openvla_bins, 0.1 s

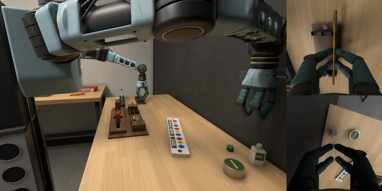R 326 55 413, 1 97 25, -90 12 -42, 3, tips 19 -10 130, 19 9 128, -19 10 128, -19 -9 128. L -7 16 1081, 1 97 24, 98 -5 18, 2, tips 19 9 130, 19 -9 130, -19 -10 131, -19 8 131. Base. Camera 309, -1 -97 -25

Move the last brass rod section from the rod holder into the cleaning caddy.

128 128 128 128 128 128 0 128 135 123 128 119 121 128 119 120 128 137 120 128 125 127 128 128 128 0 128 128 128 128 128 128 128 128 128 128 128 128 128 128 128
